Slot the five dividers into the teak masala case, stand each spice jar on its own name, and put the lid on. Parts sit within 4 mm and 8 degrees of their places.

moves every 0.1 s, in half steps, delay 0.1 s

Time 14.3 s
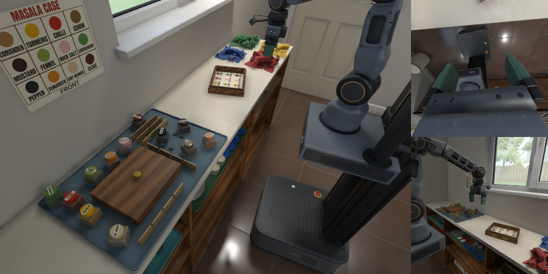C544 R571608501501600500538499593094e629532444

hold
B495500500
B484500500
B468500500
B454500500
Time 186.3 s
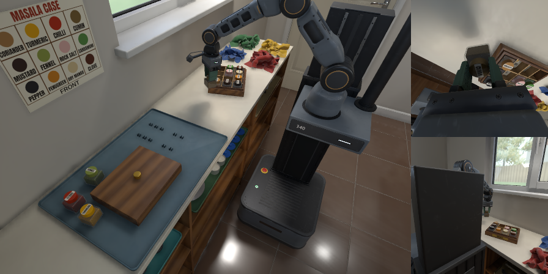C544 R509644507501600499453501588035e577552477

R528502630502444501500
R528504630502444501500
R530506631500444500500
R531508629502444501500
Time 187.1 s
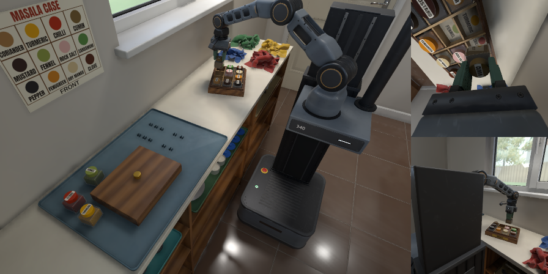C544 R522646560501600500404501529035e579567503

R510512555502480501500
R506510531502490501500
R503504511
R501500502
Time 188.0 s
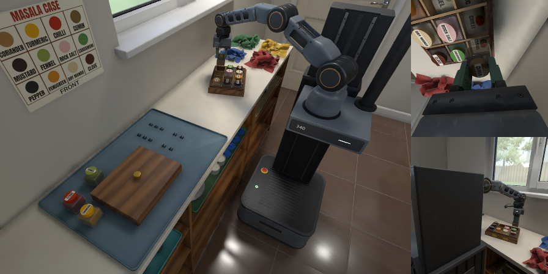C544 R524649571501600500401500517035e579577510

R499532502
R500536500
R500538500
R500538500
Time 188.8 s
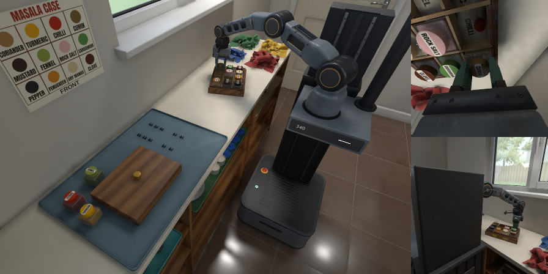C544 R524663571500600500401500516035e578583512

R500504500500500500510
R500500500500500500508
R500500500
hold
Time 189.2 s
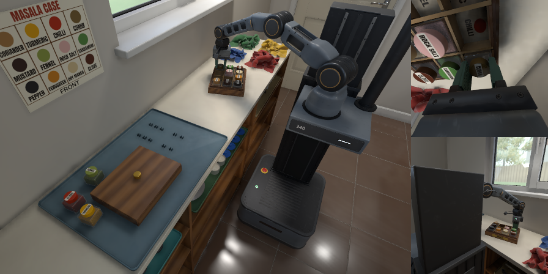C544 R524664571501600500401501516043e577584513

hold
hold
R500492500
R499484498
R496474491500504500500
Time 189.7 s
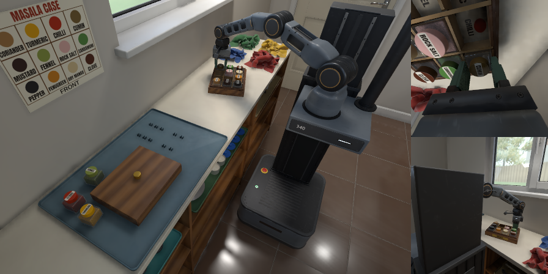C544 R524663571500600500401500516043e578583512

R491468479498510499500
R480466453498520499500
R469470425500530500503
R458478397500540500500
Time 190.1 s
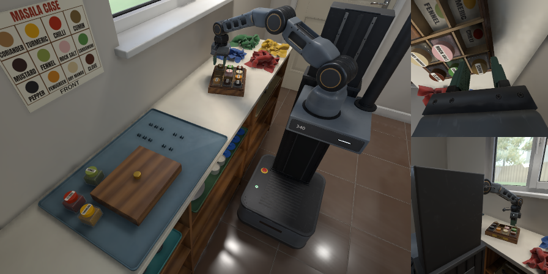C544 R520656562500600500405500530043e577575507

R450486380500550500500
R446490371500554500500
R446492371500554500500
R446496371498554499500
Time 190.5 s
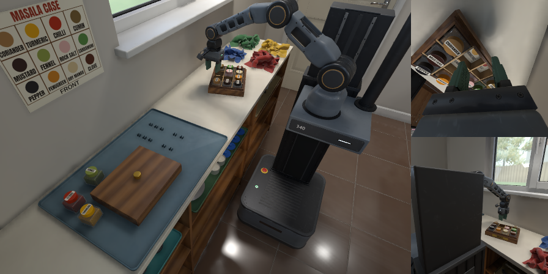C544 R511654539500600501419500558046e574568497

R446498371498556499504
R447500369498556499500
R446500371500554500500
R444502371500554500500
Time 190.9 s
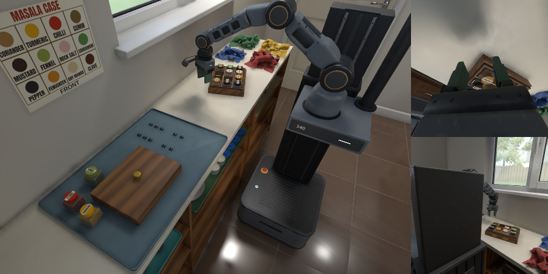C544 R499653512500600500448500585050e569564485

R444502371500556500500
R447504369498556499500
R446506371498554499500
R447510369500554500500
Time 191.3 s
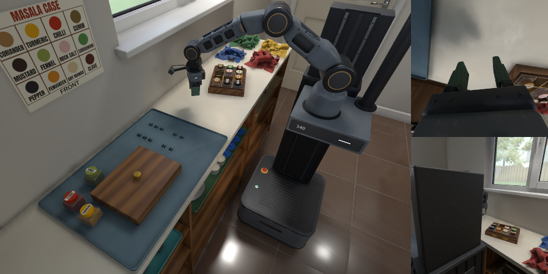C544 R488654485501600500485500599050e563566472

R448512372500554500500
R453512385499548502500
R460512406498540501500
R472510436498530499500
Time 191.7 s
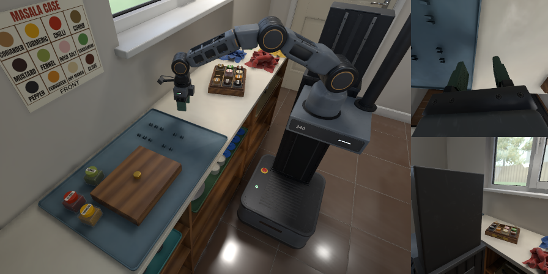C544 R477656460500600501521499598050e557575460

R482508460500518500500
R492504483499508502500
hold
hold
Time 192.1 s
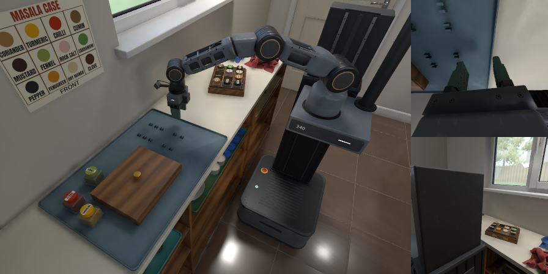C544 R474658453500600500533500594050e554581455

hold
R501500498
B504500500
B511500500
B521500500
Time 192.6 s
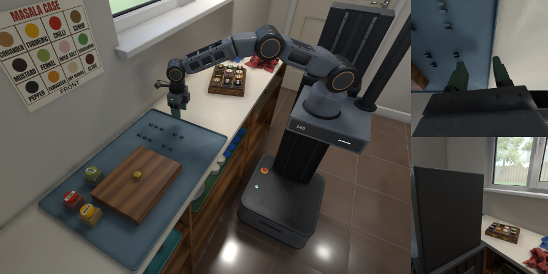C544 R474658452500600500533500594050e554581455

B530500500
B538500501
B545500501
B552500502
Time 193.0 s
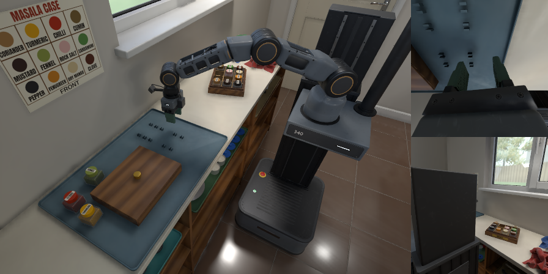C544 R467658440500600500533500595050e546581440

B558500502
B563500502
B567500502
B570500502
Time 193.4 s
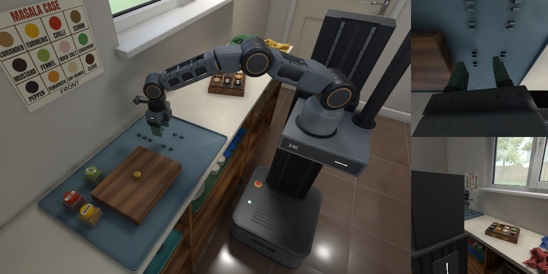C544 R457658421500600500532500595050e537581424

B573500502
B574500502
B573500501
B571500501
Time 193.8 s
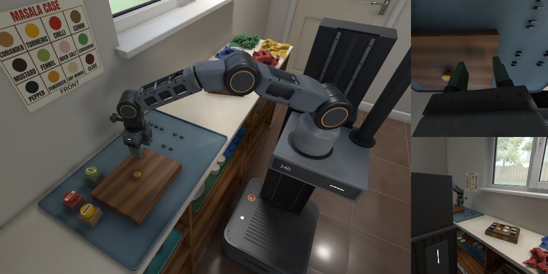C544 R443658394500600500532500595050e523581397

B570500501
B566500502
B561500502
B556500501
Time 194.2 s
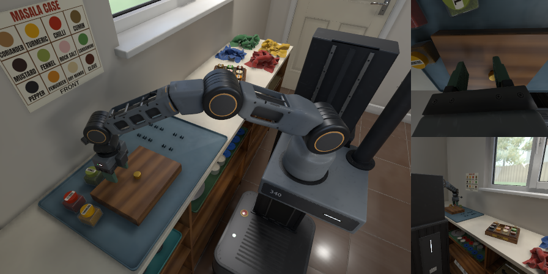C544 R427658364500600500531500595050e506581366

B550500501
B542500501
B534500501
B526500500
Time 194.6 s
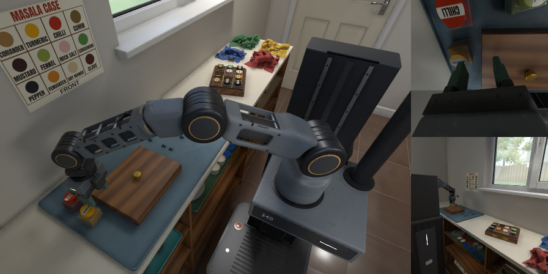C544 R419658348500600500531500595050e499581352

B518500500
B509500500
hold
hold
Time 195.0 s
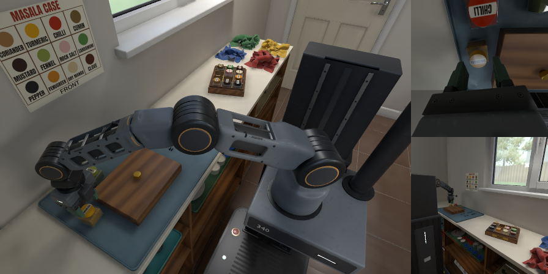C544 R415658340500600500531500595050e495581345

hold
hold
R500506500
R499514498500500500497
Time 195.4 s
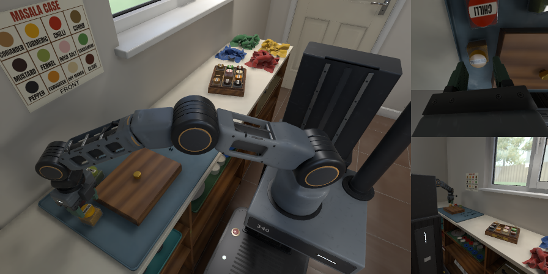C544 R415658341500600500531500595050e495581345

R497526497
R497532497
R498526499
R501518498
